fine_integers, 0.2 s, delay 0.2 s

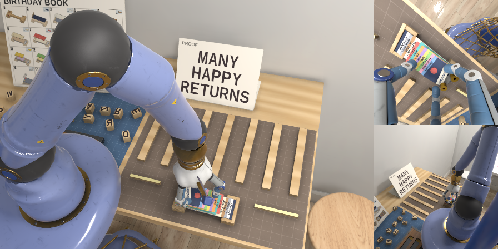R 289 -214 56, 0 1 -100, -46 89 0, 63, tips 0 -51 146, 24 13 147, -34 20 146. Base. Camera -47 -514 896, 46 42 -78, 60 -80 -7
28869,-21391,5641,-7410,30512,78,6266,0,-5077,14627,2428,1298,14714,-3440,1979,14650,0,0,0

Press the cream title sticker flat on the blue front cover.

28897,-21384,5640,-7410,30513,79,5878,0,-5084,14623,2372,1376,14714,-2999,1760,14653,-1,-2,0
